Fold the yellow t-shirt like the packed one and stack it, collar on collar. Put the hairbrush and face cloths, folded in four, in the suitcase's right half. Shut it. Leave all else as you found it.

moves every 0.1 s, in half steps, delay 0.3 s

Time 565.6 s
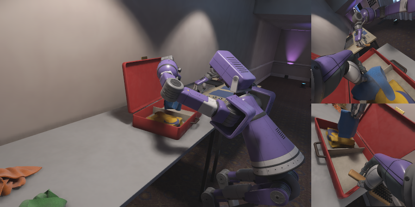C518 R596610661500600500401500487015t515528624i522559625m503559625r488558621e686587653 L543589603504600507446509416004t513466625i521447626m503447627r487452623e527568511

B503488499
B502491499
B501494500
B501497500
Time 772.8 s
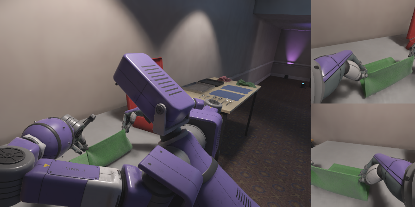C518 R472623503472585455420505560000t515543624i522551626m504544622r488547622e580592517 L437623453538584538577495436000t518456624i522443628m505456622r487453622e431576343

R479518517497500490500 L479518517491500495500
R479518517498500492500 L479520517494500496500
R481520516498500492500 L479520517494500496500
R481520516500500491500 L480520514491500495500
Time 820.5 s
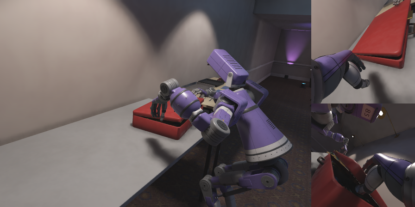C518 R588621663428555457466418453050t516515624i521579626m504579625r487580622e690640667 L516611526500600500539500408034t515478624i521429625m504428625r487428622e574599465

R507500514t498501500
R506500513
R506498513
R507498514
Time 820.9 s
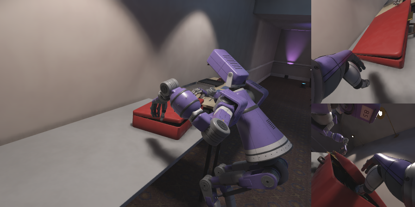C518 R589621665428555457466418454050t516514625i521579626m504579625r487580622e690639668 L516611526500600500539500408034t515478624i521429625m504428625r487428622e574599465

R509498513
R508502512
R504502507t500499500
hold
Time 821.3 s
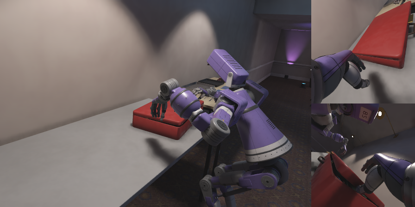C518 R591621668428555457466418454050t515514625i521579626m504579625r487580622e691639668 L516611526500600500539500408034t515478624i521429625m504428625r487428622e574599465

R500500500
hold
R501498502t501497500i500503500m500503500r500503500 Lt500503500i500497500m500497500r500496500
R504490505502496504500t501492500i500508500m500508500r500508500 L499496498t500509500i500491500m500491500r500491500
R508480512501490506500t500487500i500513500m500513500r500513500 L497490495t500514500i500486500m500486500r500486500
R512470516502484508500t500488500i500511500m500512500r500512500e478486518 L495484494t500517500i500484500m500484500r500484500
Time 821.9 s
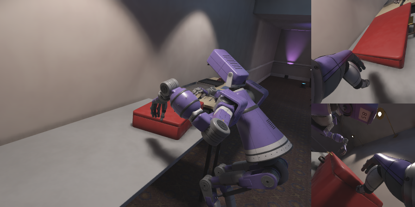C518 R592621670428555457466418453050t514514625i521579626m504579625r487580622e691638668 L516611526500600500539500408034t515478624i521429625m504428625r487428622e574599465

R515464517502478508500e470482521 L494482492t500515500i500486500m500486500r500486500
R516460514501476511500e463482520 L496480491
R515460513501478511500 L495480489
R514462511501478511500 L497480488
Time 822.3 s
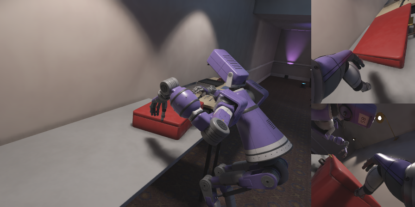C518 R593617672429553453472418451074t515502625i521592626m504592625r487592622e688637670 L515609525500600500539500408062t515491624i521414626m504414625r487414622e573599465

R515462508501476511500 L496480491
R514462506501476511500 L496480491
R514460506503478510500 L496482491
R513462505503478510500 L496482491
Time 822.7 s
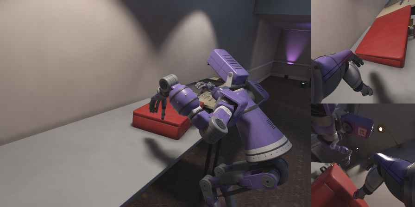C518 R597608674434548442487417446080t515499625i521594626m504594625r487595622e680633674 L514605523500600500539500408080t515501624i521406626m504406625r487406622e571598466

R514464502501478511500 L496482491
R513464498501478511500 L496484491
R510468497502480508500 L498486492
R507474496501484506500 L497488495
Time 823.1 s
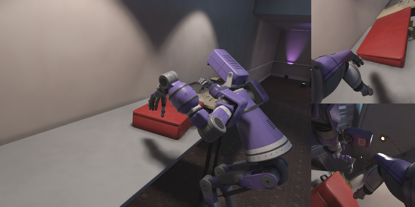C518 R601600675441544432502417444080t515499625i521594626m504594625r487595622e671629677 L514601521500600500539500408080t515501624i521406626m504406625r487406622e570596467

R505484497500490504500 L498492496
L499496498
hold
R500500500500500500500
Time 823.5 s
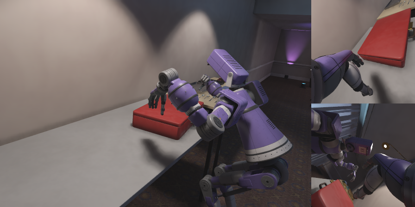C518 R603593675448540425516418445080t515499625i521594626m504594625r487595622e664626679 L513597519500600500539500408080t515501624i521406626m504406625r487406622e568596468

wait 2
R501498502502506495500
R503494501504512489500e529492506
R506492499505518484500
R508492498506522479500
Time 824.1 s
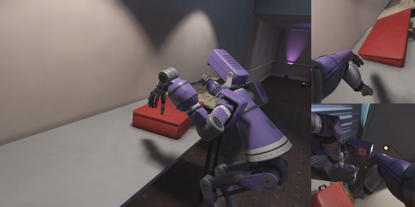C518 R604592674449540424518418445080t515499625i521594626m504594625r487595622e664625679 L513597519500600500539500408080t515501624i521406626m504406625r487406622e568595468

R507490501506526477500
R507490501508526476500
R506492499508526476500
R506492499506524477500
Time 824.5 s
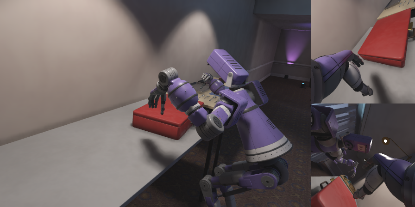C518 R604591674446548431502419441080t515499625i521594626m504594625r487595622e671623680 L513597519500600500539500408080t515501624i521406626m504406625r487406622e568596468

R506490499506526477500
R505490502507526479500
R506490499507526479500e547466499
R506490499506524477500e542462499
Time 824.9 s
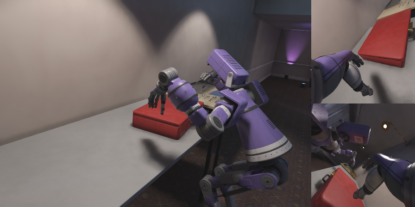C518 R606590675444562445477424439080t515499625i521594626m504594625r487595622e681619681 L513597519500600500539500408080t515501624i521406626m504406625r487406622e568596468

R504490500506524477500
R504490500506526477500
R504490500507526479500
R504490500509526478500
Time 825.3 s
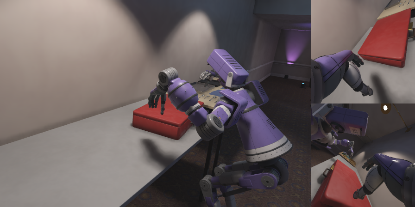C518 R607588675446574459453433442080t515499625i521594626m504594625r487595622e691613681 L513597519500600500539500408080t515501624i521406626m504406625r487406622e568595468

R504492500508524476500
R504492500506526477500
R503490501506526477500
R503490501506524477500
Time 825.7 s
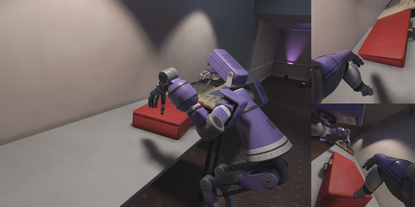C518 R608587676453584472433446449080t515499625i521594626m504594625r487595622e696605680 L513597519500600500539500408080t515501624i521406626m504406625r487406622e568595468

R502492499507522479500
R502494499506522481500
R502494499506518486500
R502496499504512489500
